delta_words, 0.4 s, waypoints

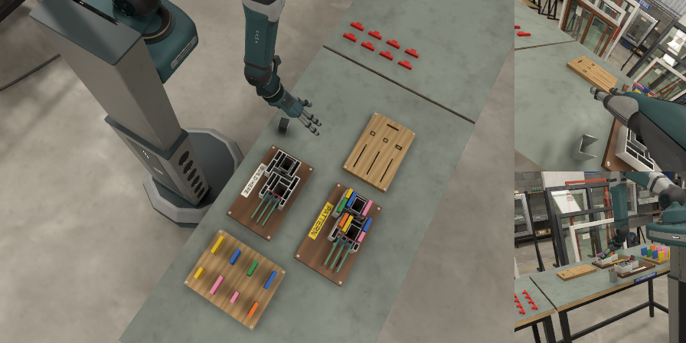R 121 991 549, 1 98 18, 83 9 -55, 49, tips 69 88 87, 34 146 93, 6 157 98. Base. Camera 1960, 2 94 33, 100 -2 0

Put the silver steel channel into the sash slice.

R left 8 down 5 near 4 tipnear 11 ccw 14 tipright 1t500500500i500500500m500500501 B500500500
